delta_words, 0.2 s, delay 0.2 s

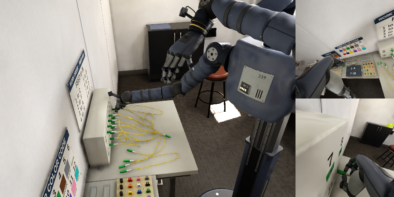R -257 847 1226, -44 90 2, -3 -4 100, 3, tips 17 34 106, 18 58 109, 7 44 63, -10 43 56, -22 42 51. L 88 316 657, 0 100 0, 84 0 54, 96, tips 15 12 123, 21 -106 124, 4 -106 125, -13 -107 122, -28 -104 102. Base. Camera 1787, -2 53 85, 100 5 0

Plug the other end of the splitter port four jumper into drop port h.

R right 11 down 6 tipnear 2 ccw 3 open 3t501499500i500503500m500500506r500498504l500499503 L right 1
